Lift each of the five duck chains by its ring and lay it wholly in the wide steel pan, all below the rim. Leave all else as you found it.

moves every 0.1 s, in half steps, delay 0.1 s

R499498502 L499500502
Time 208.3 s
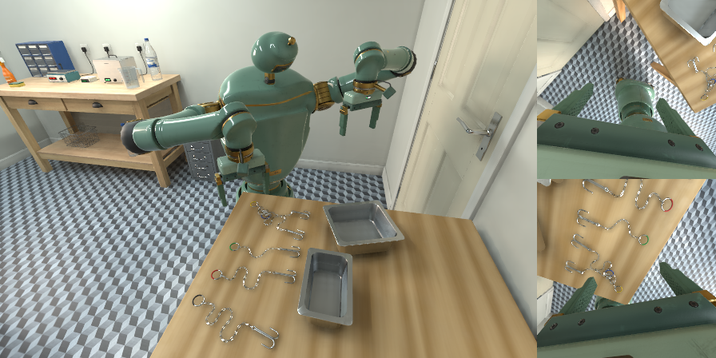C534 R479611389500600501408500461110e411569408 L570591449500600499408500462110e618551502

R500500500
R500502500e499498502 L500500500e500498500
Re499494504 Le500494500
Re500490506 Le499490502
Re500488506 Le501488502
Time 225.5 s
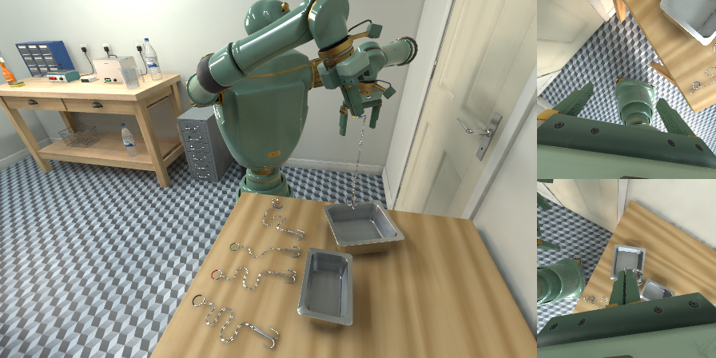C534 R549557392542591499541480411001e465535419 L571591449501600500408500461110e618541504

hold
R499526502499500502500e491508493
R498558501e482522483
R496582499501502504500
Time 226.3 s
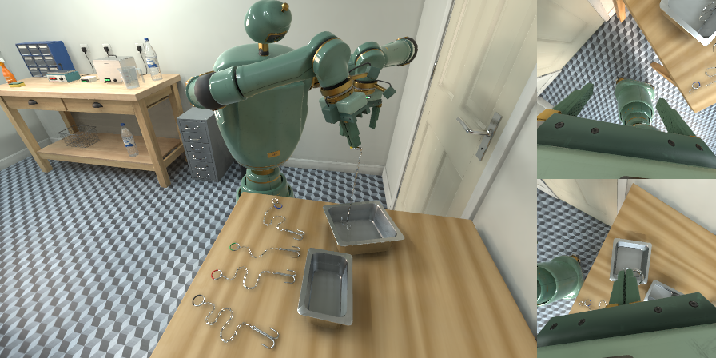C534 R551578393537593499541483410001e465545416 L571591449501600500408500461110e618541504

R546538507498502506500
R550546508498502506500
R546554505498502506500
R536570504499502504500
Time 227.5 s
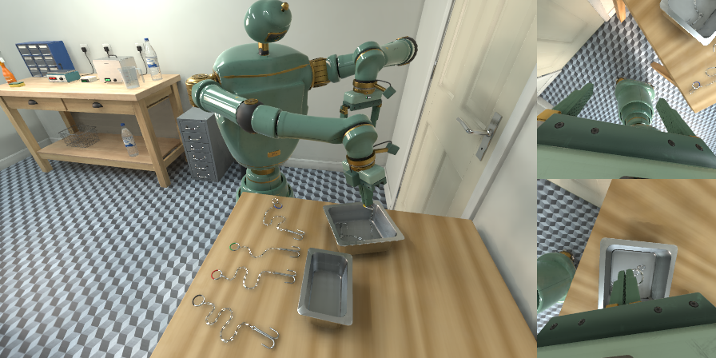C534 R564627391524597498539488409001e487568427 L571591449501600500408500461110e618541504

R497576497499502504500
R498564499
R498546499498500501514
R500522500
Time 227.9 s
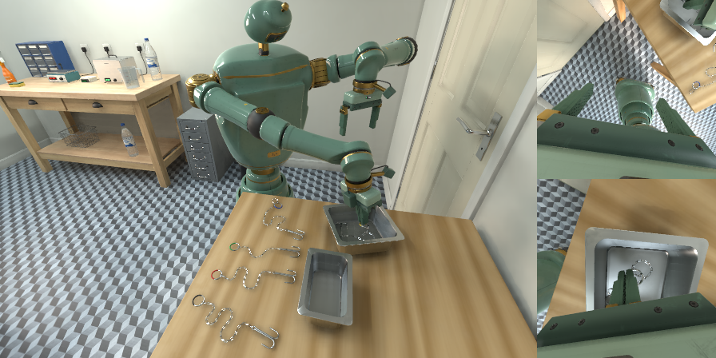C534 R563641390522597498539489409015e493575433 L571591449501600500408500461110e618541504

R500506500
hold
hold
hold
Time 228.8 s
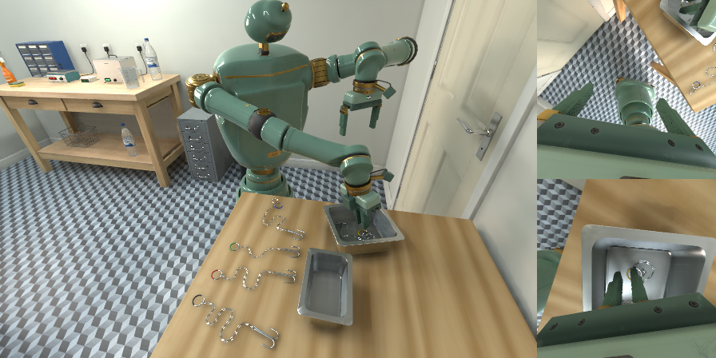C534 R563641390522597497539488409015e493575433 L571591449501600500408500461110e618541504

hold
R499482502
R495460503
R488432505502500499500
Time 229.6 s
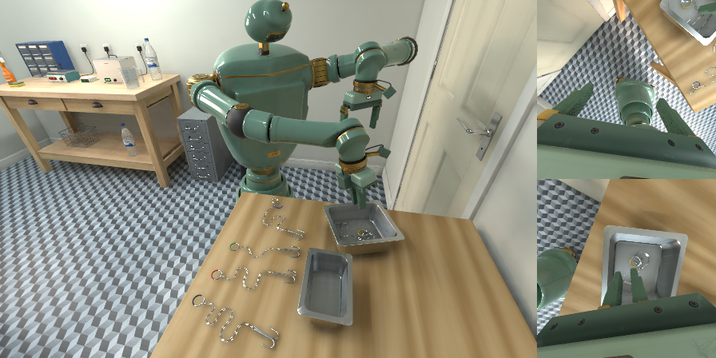C534 R555621394525597501540490409015e472565417 L571591449500600499408500461110e618541504

R409490545510494493500
R406500547512494493500
R406504549512494495500
R408512547512494493500
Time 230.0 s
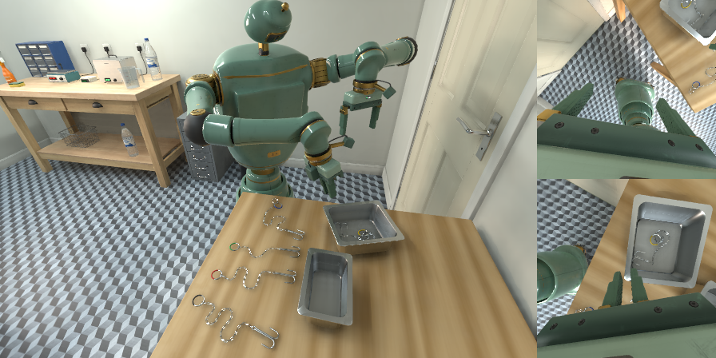C534 R535620404531595508543493410015e446566409 L571591449500600500408500461110e618541504

R409522545512494493500
R411532544512494493500
R415540543510494494500
R423548539510494494500
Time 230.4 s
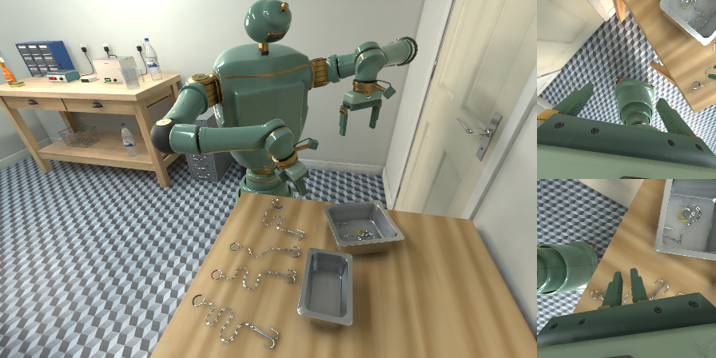C534 R516626414536592515546497411015e424573410 L571591449500600500408500461110e618541504

R430552535510494494500
R449542525508496494500
R469528516
R485514508
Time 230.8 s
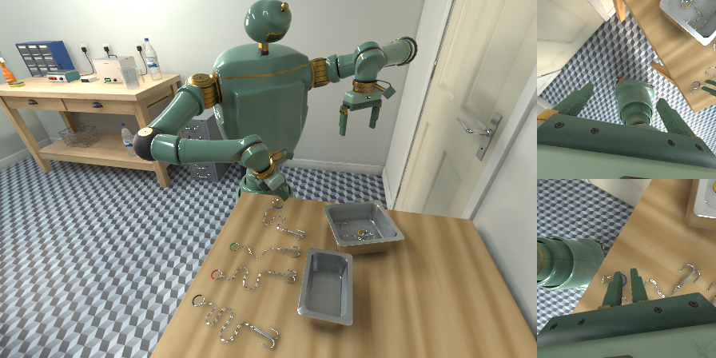C534 R505635419539590521548499412015e412579414 L570591449501600500408500461110e618541504

R495504503502500501500
hold
hold
R499514502
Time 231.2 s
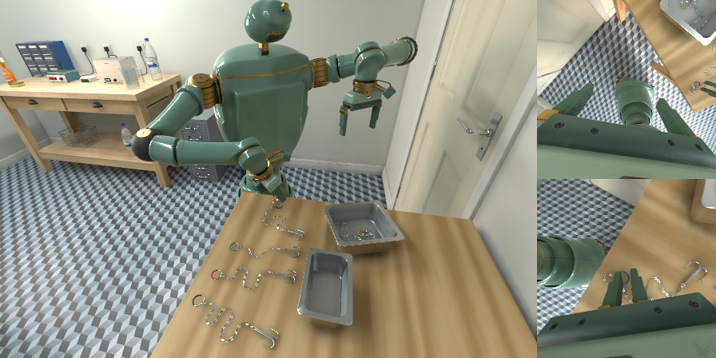C534 R504636419539589522548500412015e411579415 L571591449501600500408500461110e618541504

R499528504
R499534504
R499534502
R500528500
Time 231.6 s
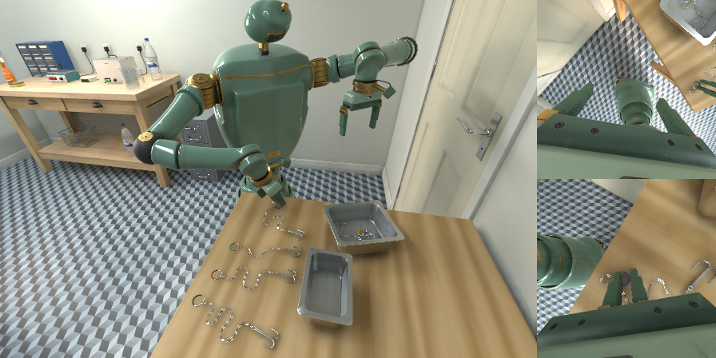C534 R504643420539589522548500412015e412583416 L571591449501600500408500461110e618541504

R500520500
hold
R498502499
R498502499500500500485
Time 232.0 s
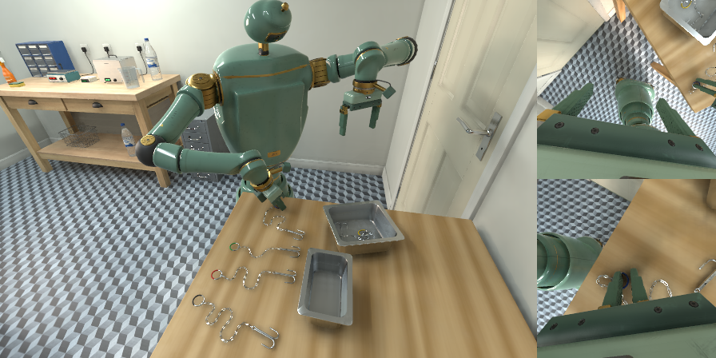C534 R504645420539589522548500412015e412584416 L571591449501600500408500461110e618541504

hold
hold
hold
hold
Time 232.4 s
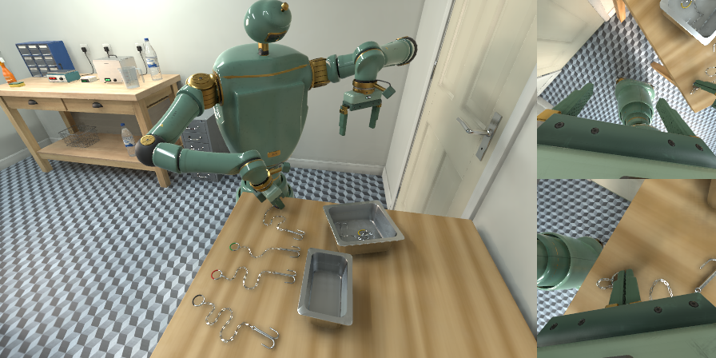C534 R504645420539589522549500413002e412584416 L571591450501600500408500461110e618541504

hold
R501486498
R504466495
R507436483498506499500e501460490
R510414472501512498500
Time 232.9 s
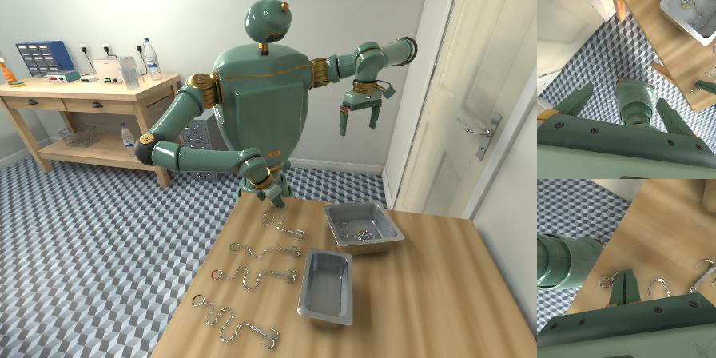C534 R505640419539589521548500412002e412580415 L571591449501600500408500461110e618541504

R513404460501520496500
R516402450501524496500
R516400448501526496500
R518400449502526494500
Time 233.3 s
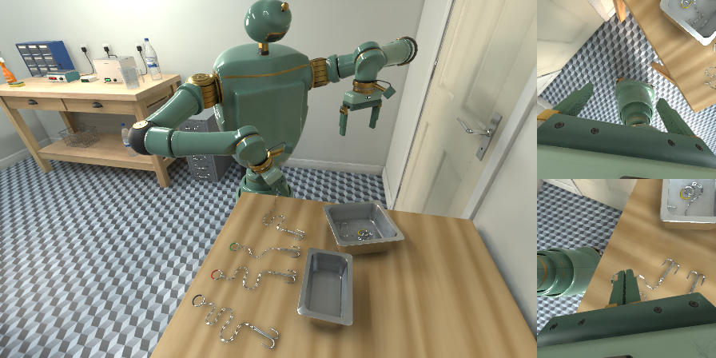C534 R507619409544588515533499406002e412569413 L571591449501600500408500461110e618541504

R518400449502526492500
R516400448504526493500
R516400450504526493500
R516398450502524492500
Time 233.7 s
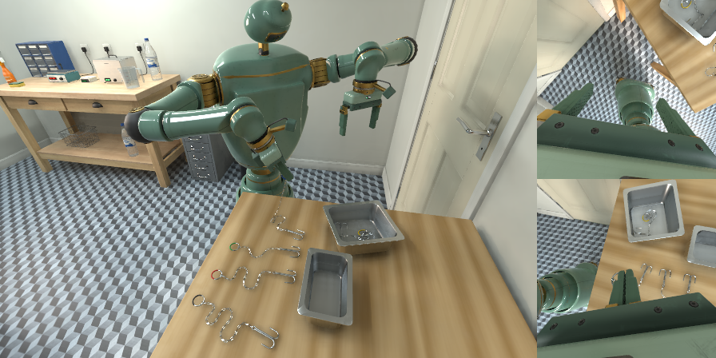C534 R511598397551586508514501401002e415559412 L571591449501600500408500461110e618541504

R515398454502524492500
R514396458505526491500e516446502
R512392464505526491500
R509390467505524491500
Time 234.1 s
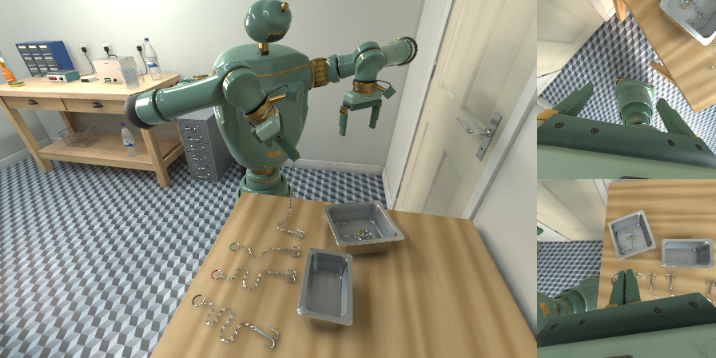C534 R514575387557582500495503400002e419548412 L571591449501600500408500461110e618541504

R507390473505524489500
R504390478505524489500
R502388484505524489500
R501388488506524487500
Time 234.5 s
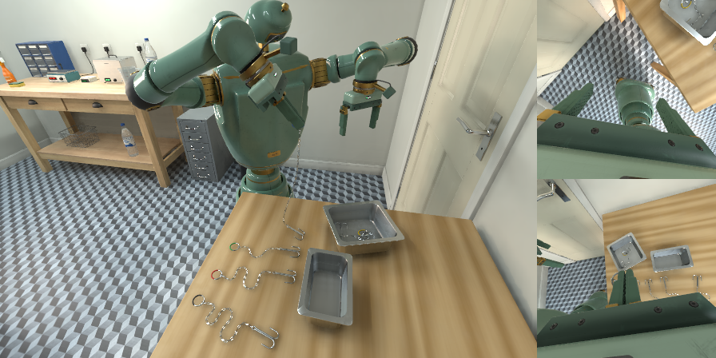C534 R516551381562578493477509403002e423537414 L571591449501600500408500461110e618541504

R498390493506524487500
R499394496506522487500e517446521
R516408496506526487500e525446523
R536426498503528488500
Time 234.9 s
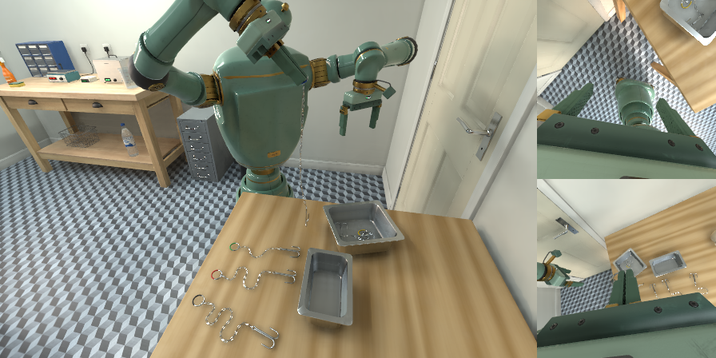C534 R516528379567573485462516409002e428525419 L570591449501600500408500461110e618541504

R547450494501526490500
R552468494500522492500
R550486493500518494500
R547496494497516495500
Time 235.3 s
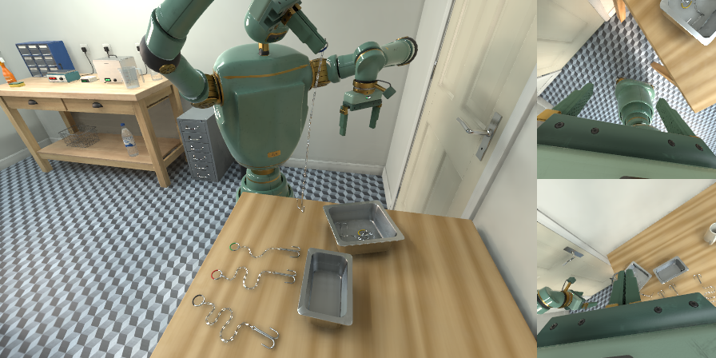C534 R526518377567569474447521418002e438520421 L571591449501600500408500461110e618541504

R548498492498516493500
R550498493498516493500
R552500494498516493500
R551500495498516493500
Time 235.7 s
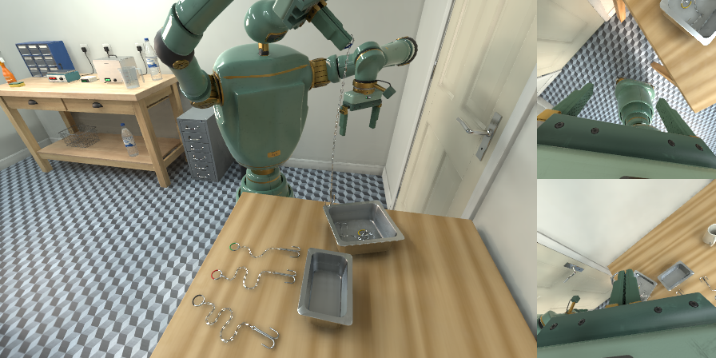C534 R537519375566566465438522425002e446518423 L571591449501600500408500461110e618541504

R549498495498516493500
R543498495498514493500
R525500499
R508500500
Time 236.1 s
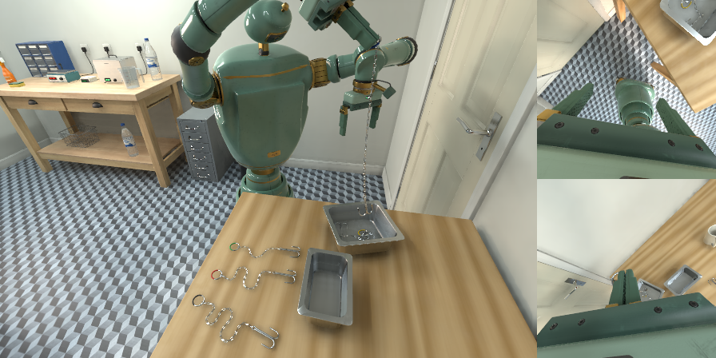C534 R547519374565563457431524431002e454518425 L571591449501600500408500461110e618541504

hold
hold
hold
hold
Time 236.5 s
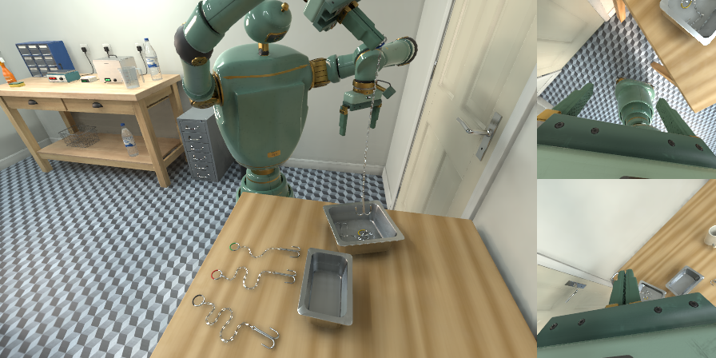C534 R548519374565563457431524431001e454518425 L571591449501600500408500461110e618541504

hold
hold
hold
hold
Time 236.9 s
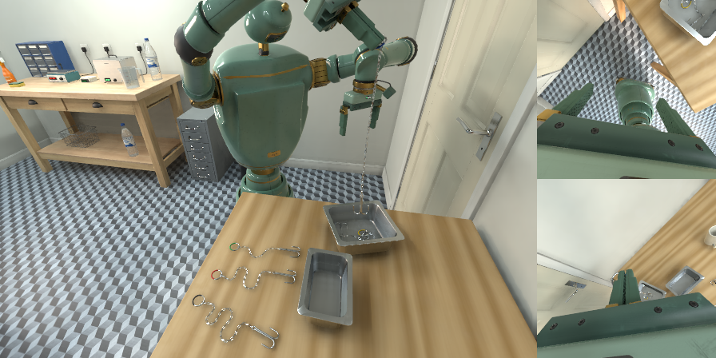C534 R548519374565563457432524431001e454518425 L571591449501600500408500461110e618541504

hold
hold
hold
hold
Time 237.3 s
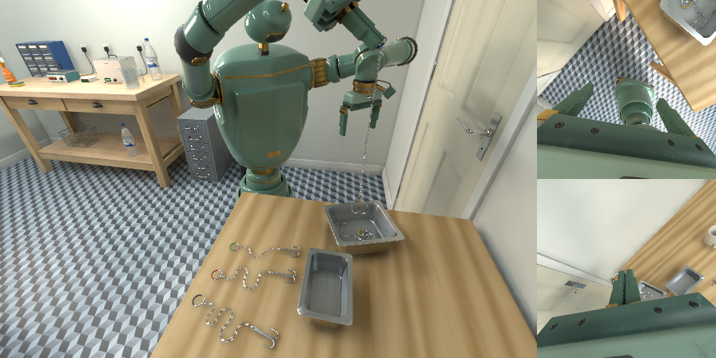C534 R548519374565563457432524431001e454518425 L571591449501600500408500461110e618541504

hold
hold
hold
hold
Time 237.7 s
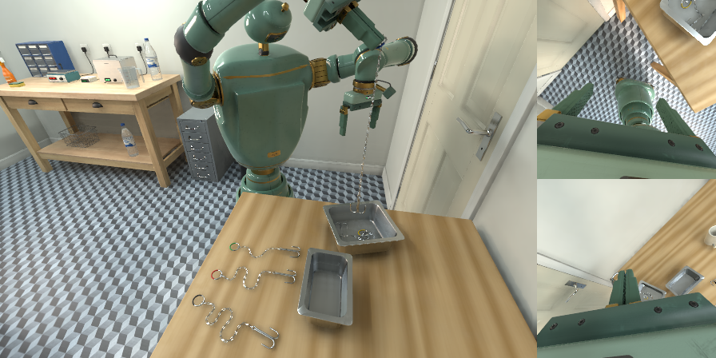C534 R548519374565563457432524431001e454518425 L571591449501600500408500461110e618541504

hold
hold
hold
hold
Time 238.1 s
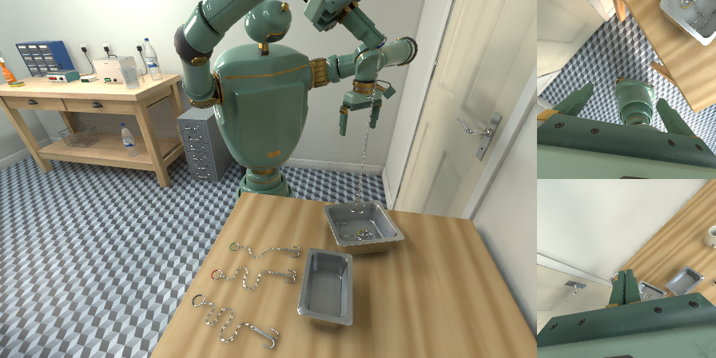C534 R548519374565563457432524431001e454518425 L571591449501600500408500461110e618541504

hold
hold
hold
hold
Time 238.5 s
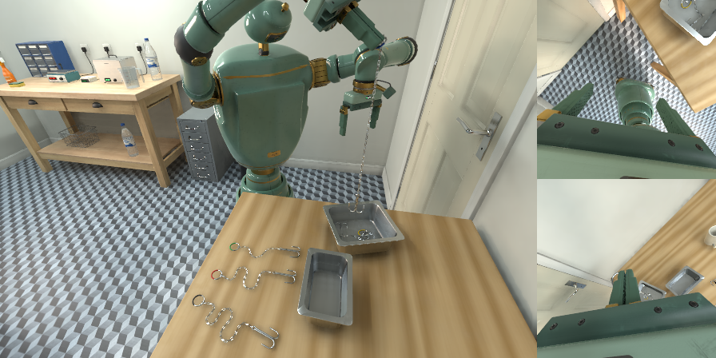C534 R548519374565563457432524431001e454518425 L571591449501600500408500461110e618541504

R496522499502502501500
R495550496505506504500
R493572494509506505500e481514484
R497580497511506505500
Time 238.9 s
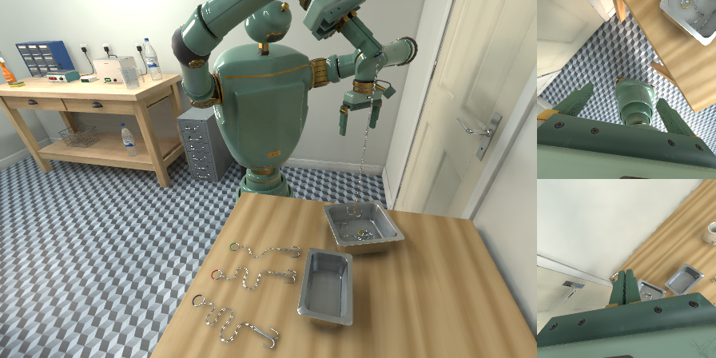C534 R547526373563565457429525434001e451520422 L571591449501600500408500461110e618541504

R506566502510508507500
R519548505510508507500
R535538508512506508500
R543538508510508507500
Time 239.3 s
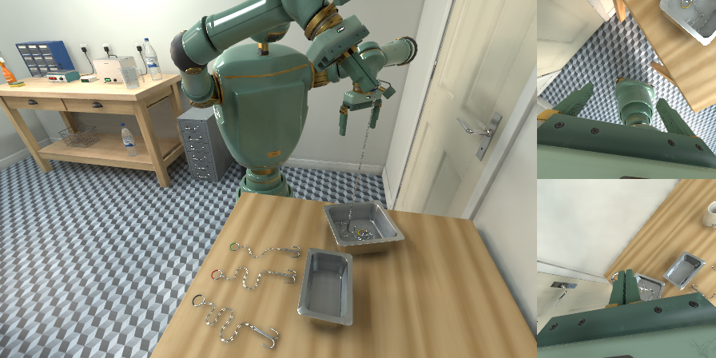C534 R550540374558571460425527440001e456523422 L571591449501600500408500461110e618541504

R547546509510508507500
R545556508510508507500
R536572506509508507500
R522588504509508507500
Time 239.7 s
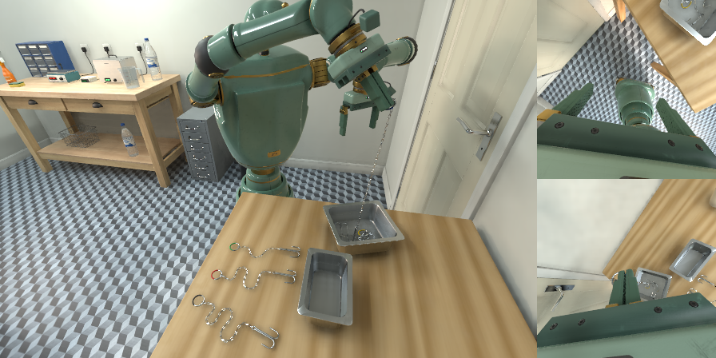C534 R560551375551578463420527447001e468528424 L571591449501600500408500461110e618541504

R506594502509510507500
R498594501509510507500e503526488
R495596503509508507500
R495596503510508507500
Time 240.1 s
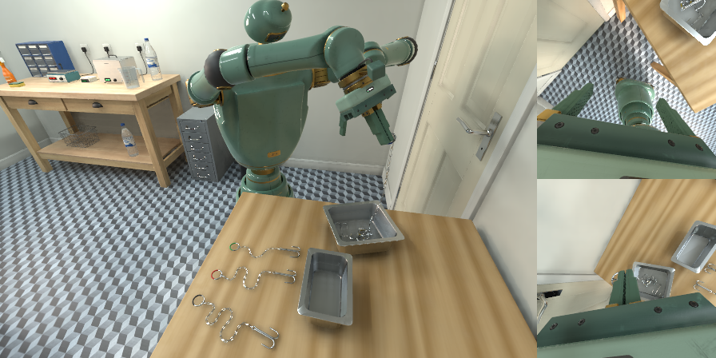C534 R561572375544582465415526454001e470535421 L571591449501600500408500461110e618542504

R495596503510508507500
R495596503508510508500
R495596503508510508500
R498596501509508507500e519542499
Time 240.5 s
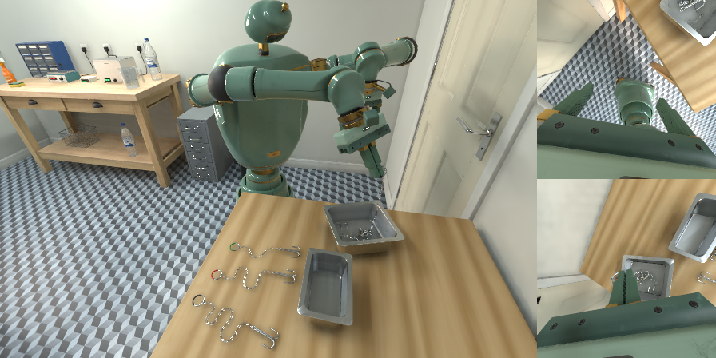C534 R560594376537587468411524462001e472545419 L571591449501600500408500461110e618541504

R496596501509508507500e520542501
R495594503508510508500
R495596503506510508500
R497596503506510508500
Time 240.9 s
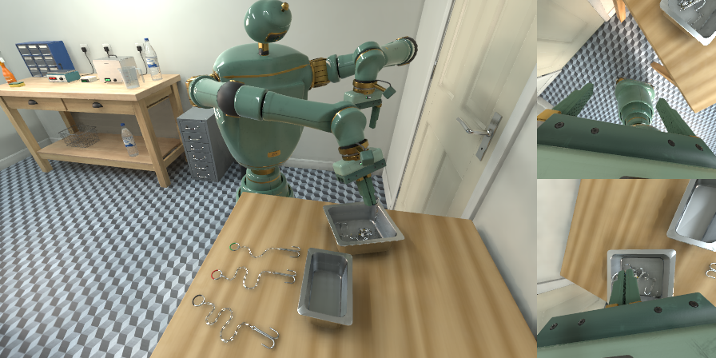C534 R559615376530591472407521470001e478555420 L571591449501600500408500461110e618541504

R496594501506510508500
R495590503506510508500
R497572503505506505500
R499550502501504502514
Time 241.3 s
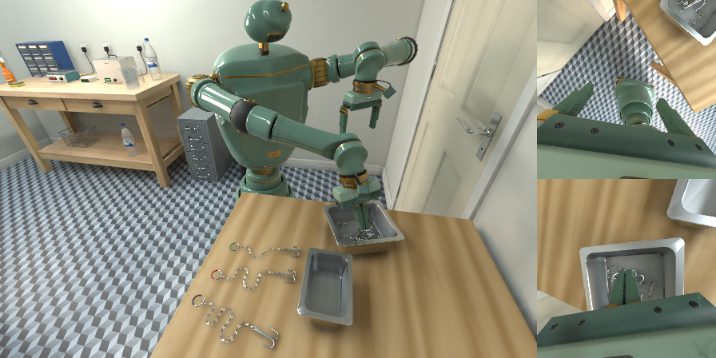C534 R559636377522594475404517478001e484568425 L571591449501600500408500461110e618541504

R499526502
R498506499500500500500
R498498499
hold
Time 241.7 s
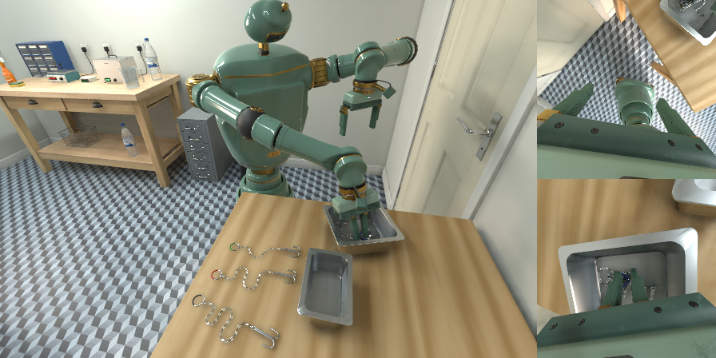C534 R558641377521595475404516479015e486571426 L571591449501600500408500461110e618541504

hold
hold
R498480501
R492460500
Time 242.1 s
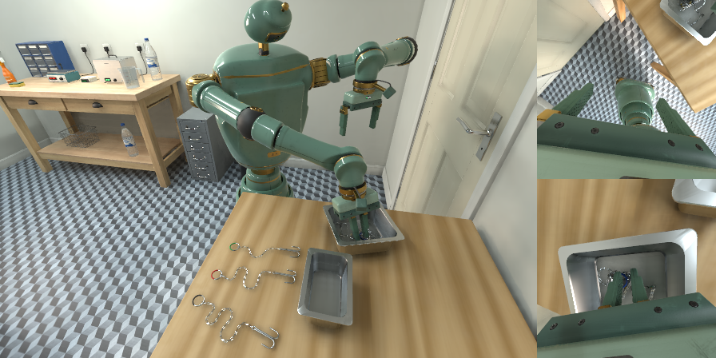C534 R558640377521595475404516479015e485570425 L571591449501600500408500461110e618541504

R482432499e470442473
R471416500499500502500
R446422500497498503500
R421442499495498503500
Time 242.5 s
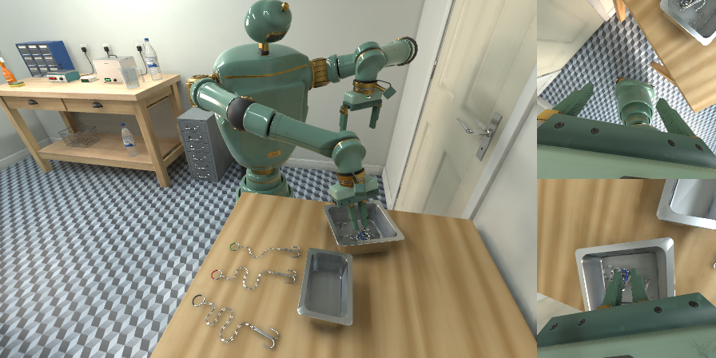C534 R554626377521594474404515478015e475556418 L571591449500600500408500461110e618541504

R403468498495498503500
R394490500496496505500
R392500499496496505500e400470479
R393502497496496505500e406472486
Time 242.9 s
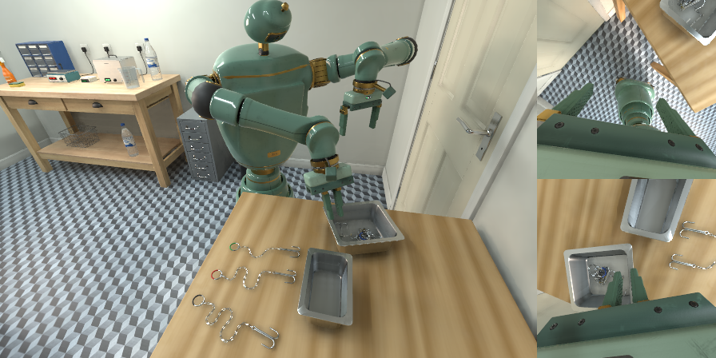C534 R536620376520594471404513476015e458548413 L571591449500600500408500461110e618541504

R392502499496498505500
R392502499495498505500
R392502499495496505500
R390506499496496505500
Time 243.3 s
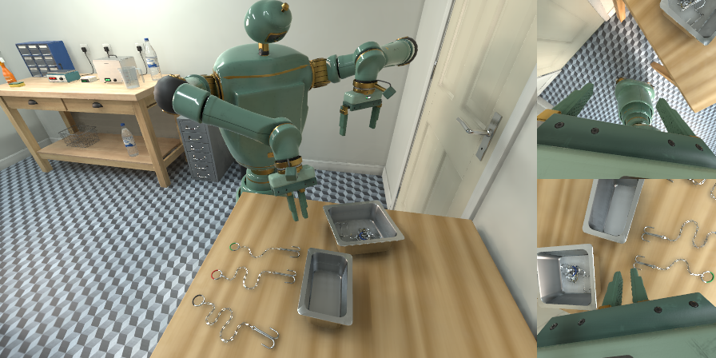C534 R510620376518593467404509472015e431543411 L571591449500600500408500461110e618542504

R393512497496498505500
R395522498495498505500
R399532499495496505500
R402540500496496505500e413540523
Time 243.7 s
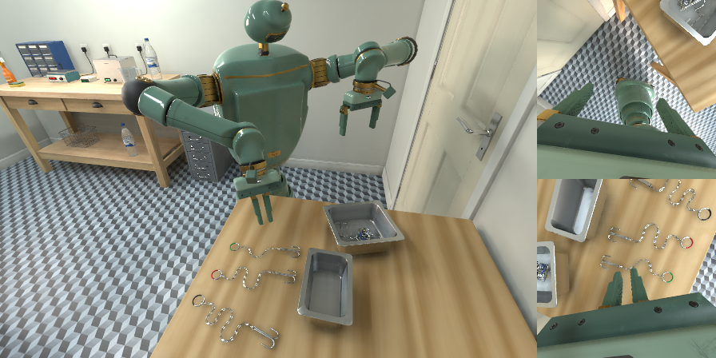C534 R487623376516592463405505470015e411547415 L571591449500600500408500461110e618542504

R411548498496498505500
R419552498495498505500
R442542500
R465526501498500501500
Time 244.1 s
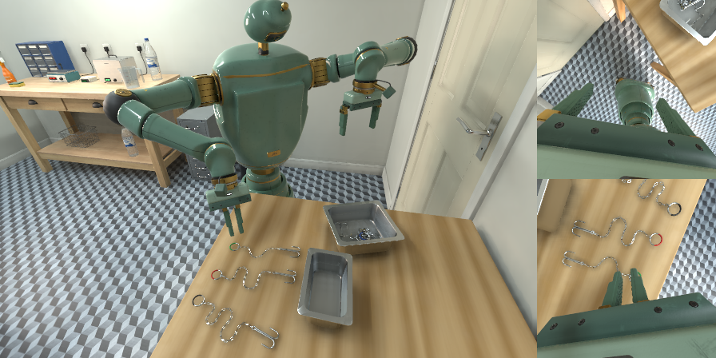C534 R468634376514591461405501467015e397555420 L571591449501600500408500461110e618541504

R484512500
hold
hold
hold
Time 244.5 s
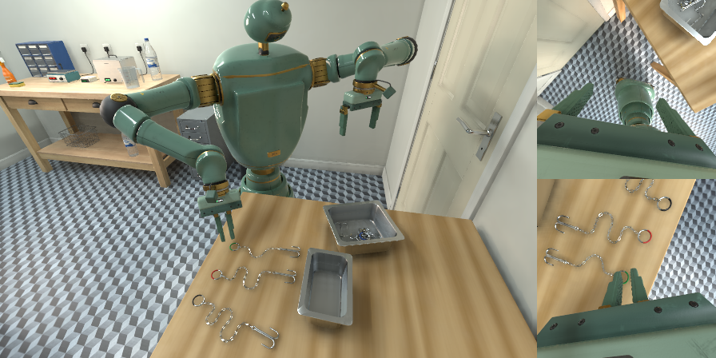C534 R465636376514591460405500467015e396556421 L571591449501600500408500461110e618541504

R502512501
R502526501
R501534502
R501536502e503530497
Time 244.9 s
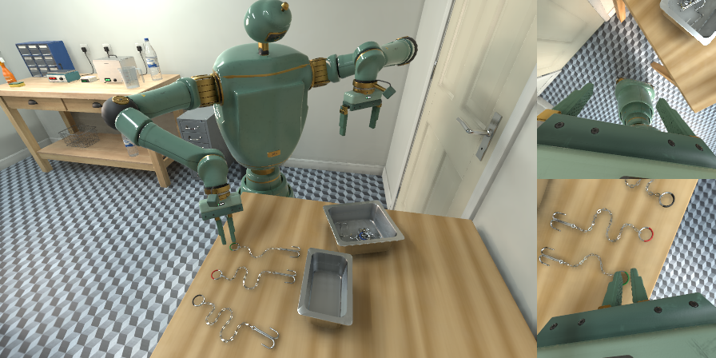C534 R466641376514591460405500468015e397558420 L571591449501600500408500461110e618541504

R501528502e501528498
R500518500
R500508500
hold
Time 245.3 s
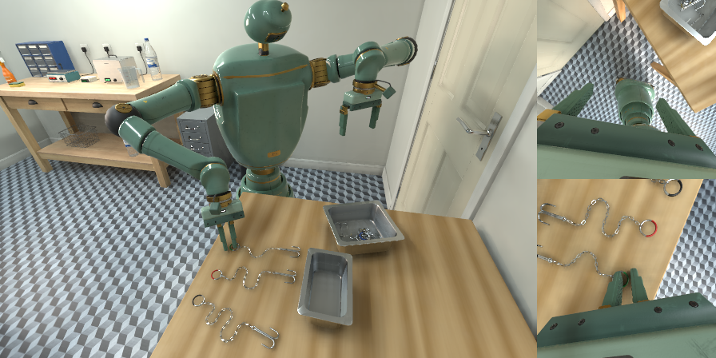C534 R466646376514591460405500468015e397562419 L571591449501600500408500461110e618541504

hold
R499500502500500500485
hold
hold
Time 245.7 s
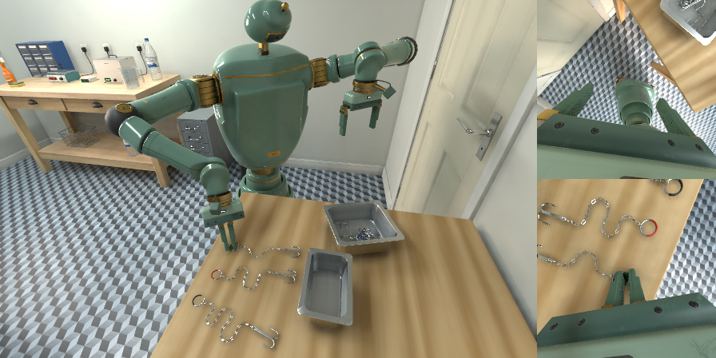C534 R466645376514590460405500467002e397562419 L571591449501600500408500461110e618541504

hold
hold
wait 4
R500486500
R506468500
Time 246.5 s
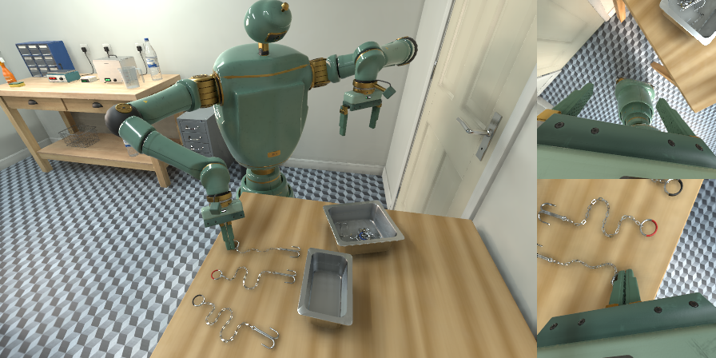C534 R466645376514591460405500467001e397562419 L571591449501600500408500461110e618541504

R526444495500498500500
R547430494
R563424490
R572426489502498499500
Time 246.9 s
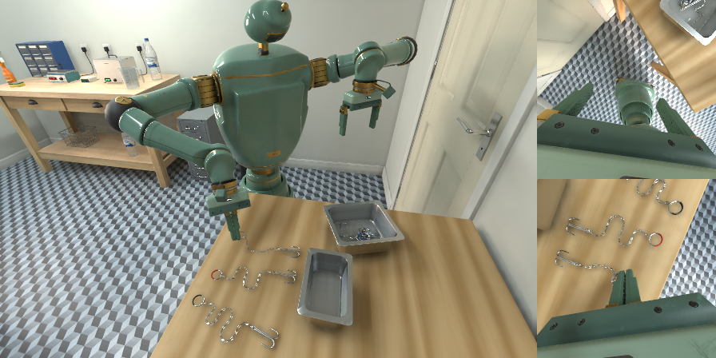C534 R475631374514591460406500467001e402556417 L571591449501600500408500461110e618541504

R576426488e562458480
R576426488e565456483
R574424489500498500500e566458487
R571422491501496498500e560462492
